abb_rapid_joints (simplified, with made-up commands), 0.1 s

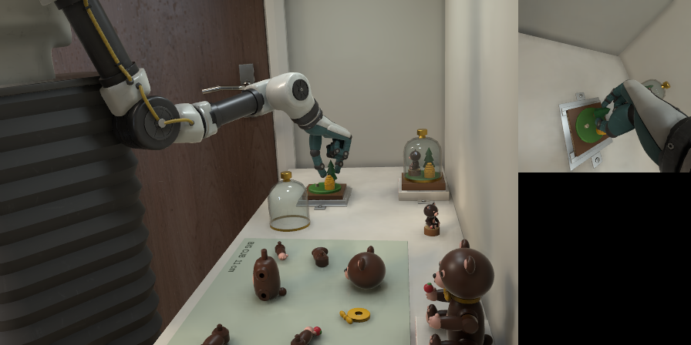R joints 14 3 83 -4 -60 12, 530 -274 62, 1 -1 -100, 98 -18 2, 14, tips 15 27 123, 16 67 125, 7 44 64, -10 43 56, -22 41 51. Torso joints 441. Base. Camera -345 -1028 371, 64 73 -25, 73 -67 -9
MoveAbsJ [14.0,3.4,83.3,-4.3,-60.0,11.6], v10, fine, tool0;
g_MoveTo 13.6;
Set_thumb [15.3,27.1,123.4];
Set_index [16.0,67.0,124.9];
Set_middle [6.6,44.4,64.0];
Set_ring [-9.8,42.8,56.0];
Set_little [-21.9,41.3,50.7];
Set_torso [440.9];
Set_base [0.0,0.0,0.0];

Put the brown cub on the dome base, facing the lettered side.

MoveAbsJ [14.0,3.5,83.1,-4.2,-59.8,11.6], v10, fine, tool0;
g_MoveTo 14.5;
Set_thumb [15.3,25.1,124.4];
Set_index [15.2,68.1,125.0];
Set_middle [6.6,42.4,72.0];
Set_ring [-9.9,41.1,61.6];
Set_little [-21.8,39.5,55.5];
